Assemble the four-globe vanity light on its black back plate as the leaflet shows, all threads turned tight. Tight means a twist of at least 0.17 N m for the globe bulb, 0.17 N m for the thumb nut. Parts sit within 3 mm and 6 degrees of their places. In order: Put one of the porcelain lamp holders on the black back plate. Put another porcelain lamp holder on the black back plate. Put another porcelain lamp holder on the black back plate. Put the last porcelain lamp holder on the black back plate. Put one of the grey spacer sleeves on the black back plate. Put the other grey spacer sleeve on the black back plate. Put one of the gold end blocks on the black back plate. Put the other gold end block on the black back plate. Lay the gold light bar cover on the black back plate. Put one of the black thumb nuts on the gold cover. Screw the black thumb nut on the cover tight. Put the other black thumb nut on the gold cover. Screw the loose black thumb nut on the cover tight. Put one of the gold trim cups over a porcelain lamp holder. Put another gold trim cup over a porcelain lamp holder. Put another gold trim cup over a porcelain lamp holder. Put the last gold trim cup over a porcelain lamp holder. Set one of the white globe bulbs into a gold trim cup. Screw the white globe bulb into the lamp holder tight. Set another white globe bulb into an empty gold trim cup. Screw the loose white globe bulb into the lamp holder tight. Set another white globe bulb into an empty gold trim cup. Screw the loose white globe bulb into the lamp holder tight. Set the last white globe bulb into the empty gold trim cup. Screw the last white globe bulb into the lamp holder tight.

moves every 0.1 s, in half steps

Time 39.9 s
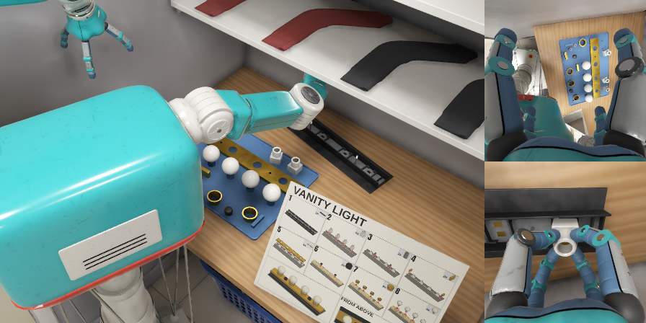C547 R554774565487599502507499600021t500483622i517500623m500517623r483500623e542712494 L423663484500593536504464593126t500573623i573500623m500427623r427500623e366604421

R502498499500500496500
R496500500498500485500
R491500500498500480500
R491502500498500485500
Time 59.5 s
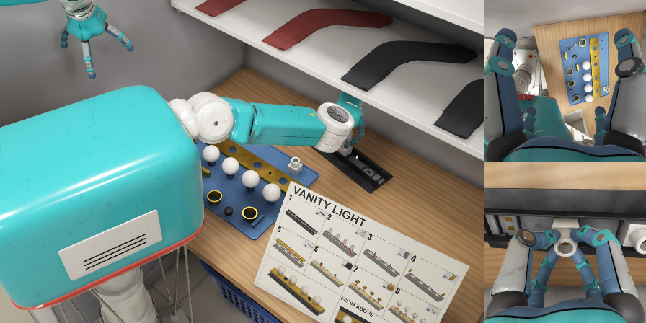C547 R584774528499599487507513599021t500483623i517500623m500517623r483500623e557706468 L423663484500593536504464593126t500573623i573500623m500427623r427500623e366604421

R500508500
hold
R499500503
R500498504
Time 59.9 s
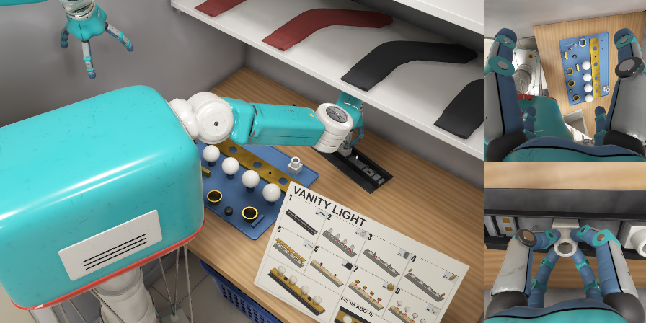C547 R584775528499599487507513599021t500483623i517500623m500517623r483500623e556707469 L423663484500593536504464593126t500573623i573500623m500427623r427500623e366604421

R502498503502500499500
R501498497511500499500
R500500491521500497500
R500502488520500498500
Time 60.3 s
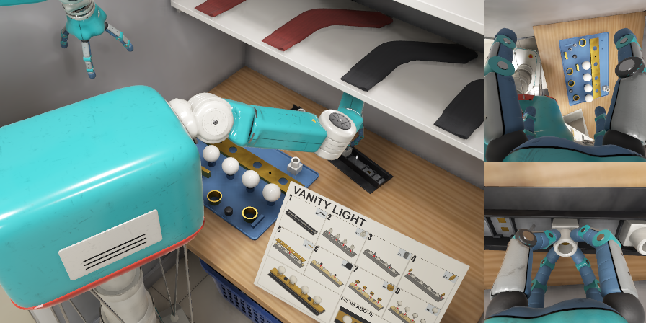C547 R584776527500600497507503600021t500483623i517500623m500517623r483500623e557707464 L423663484500593536504464593126t500573623i573500623m500427623r427500623e366604421

R500502491511500499500
R500506496504500500500
R499508498
hold
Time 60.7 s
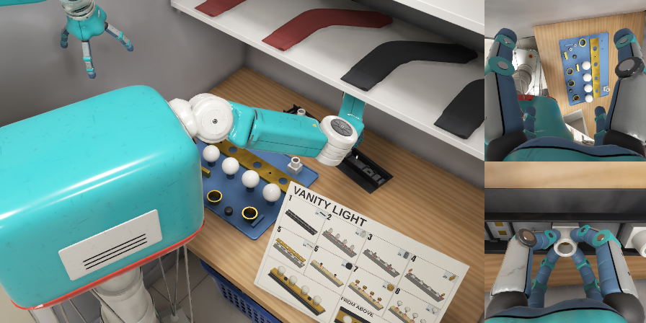C547 R584777527501600500507500600021t500483623i517500623m500517623r483500623e558709460 L423663484500593536504464593126t500573623i573500623m500427623r427500623e366605421

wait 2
R500500500
Rt500509496i486499493m500487494r514499493
Rt500504499i495500498m500495498r506500498
Rt500499500i501500500m500501500r499500500
Rt500498500i502500500m500502500r498500500
Rt500497500i503500500m500503500r497500500
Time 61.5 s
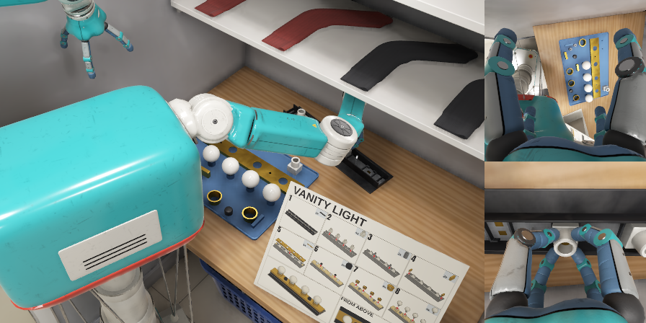C547 R584777527501600500507500600025t500481623i519500623m500519624r481500624e558709460 L422663484500593536504464593126t500573623i573500623m500427623r427500623e366604421

Rt500496500i504500500m500504500r496500500
Rt500493500i507500500m500506500r493500500
Rt500495500i505500500
hold
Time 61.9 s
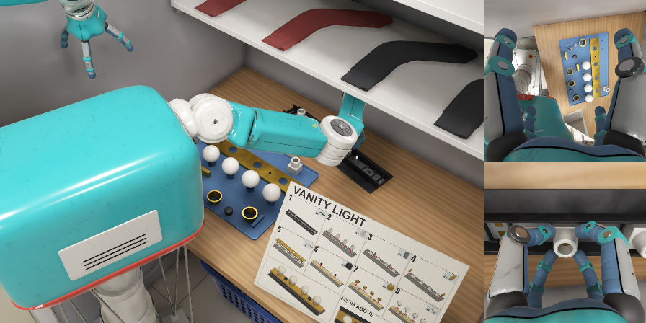C547 R584778527500600500507500600036t500475623i525500623m500525623r475500624e558709460 L423663484500593536504464593126t500573623i573500623m500427623r427500623e366604421

hold
R502496499
R500484500
R497470499
R485460490502498499500
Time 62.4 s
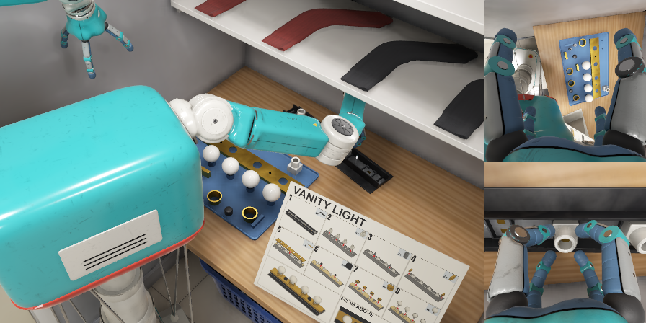C547 R584775527501600500507500600038t500475623i525500623m500526623r474500624e558707459 L423663484500593536504464593126t500573623i573500623m500427623r427500623e366604421

R469456481502496499500
R444468469502492499500
R421486464502490499500
R404496464500488500500
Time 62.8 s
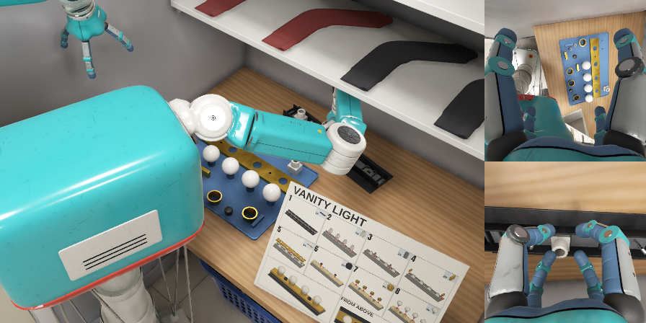C547 R572769520502600501501499600038t500475623i525500623m500526624r474500624e560705448 L423663484499593536504464593126t500573623i573500623m500427623r427500623e366605421

R398500469497488502500
R404502471497488504500
R413502471499490503500
R435502474499494503500
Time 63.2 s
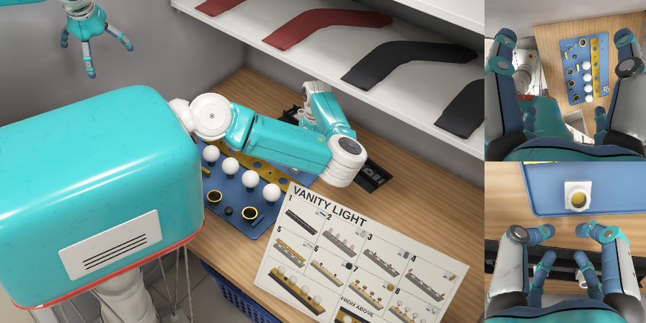C547 R551769513501600500493500600038t500475623i525500623m500526624r474500624e560706440 L423663484500593536504464593126t500573623i573500623m500427623r427500623e366605421

R458502482499496503500
R482502492
R495500498
hold
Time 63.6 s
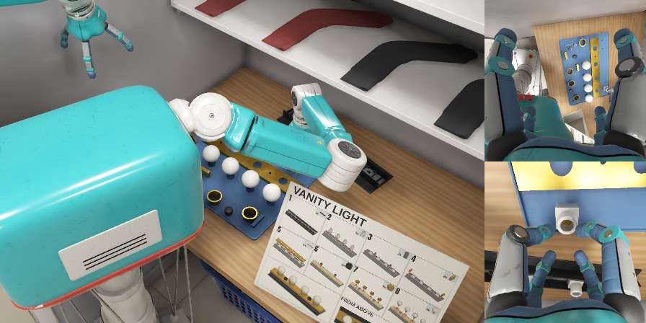C547 R546770511500600500491500600038t500475623i525500623m500526624r474500624e559707439 L423663484500593536504464593126t500573623i573500623m500427623r427500623e366604421

hold
hold
Re507482505
Re511470508
hold
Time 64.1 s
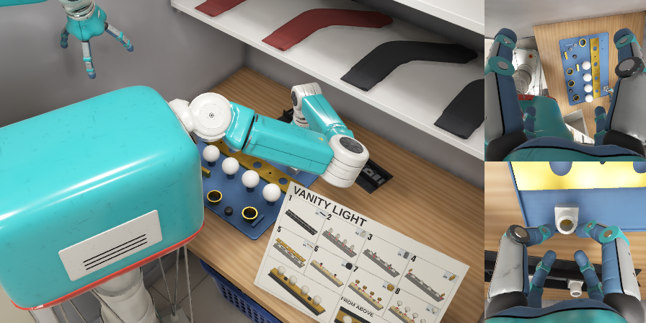C547 R546770511500600500491500600038t500475623i525500623m500526624r474500624e560704440 L423663484500593536504464593126t500573623i573500623m500427623r427500623e366605421

hold
hold
R498500497
R494504494
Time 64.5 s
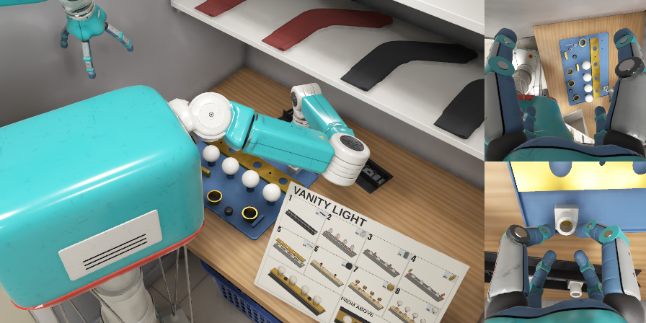C547 R545770510500600500491500600038t500475623i525500623m500526624r474500624e561703440 L423663484500593536504464593126t500573623i573500623m500427623r427500623e366604421

R490516490
R487528489501500497500
R491528491
R495522496
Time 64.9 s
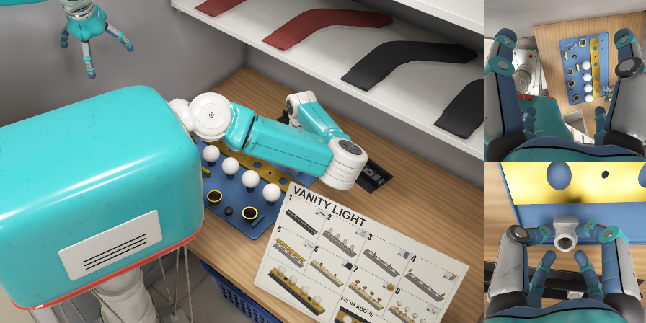C547 R543776508501600500491500600038t500475623i525500623m500526624r474500624e560706439 L423663484500593536504464593126t500573623i573500623m500427623r427500623e366604421

hold
R500502500
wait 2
Rt500505500i495500500m500495500r506500500
Rt500506500i494500500m500494500
